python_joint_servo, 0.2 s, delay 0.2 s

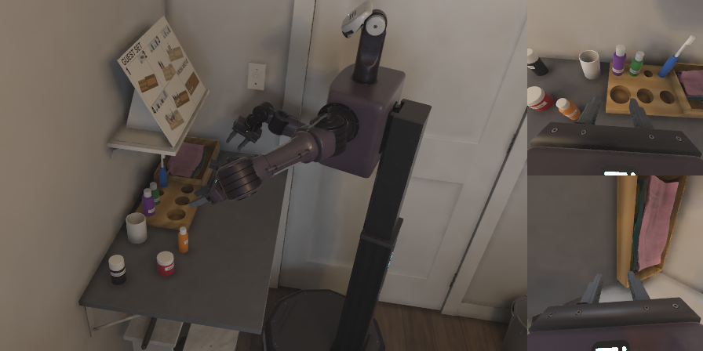R joints 2 1 -15 107 17 -75 67, 557 -148 118, 55 4 -83, 78 34 53, 45. L joints 80 66 -124 126 -3 -69 -63, 481 264 135, 75 23 -62, 29 -96 0, 52. Torso joints 837. Base. Camera -232 1370 1160, 32 -75 -57, -90 -44 7
right.servo_j([0.041, 0.023, -0.259, 1.861, 0.293, -1.307, 1.170])
right.gripper.move(0.045)
left.servo_j([1.400, 1.154, -2.163, 2.192, -0.058, -1.208, -1.099])
left.gripper.move(0.052)
torso.move(0.837)
base.move(0.000, 0.000, 0.000)

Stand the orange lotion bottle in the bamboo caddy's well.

left.servo_j([1.237, 1.203, -2.076, 2.186, -0.047, -1.372, -0.969])
left.gripper.move(0.055)
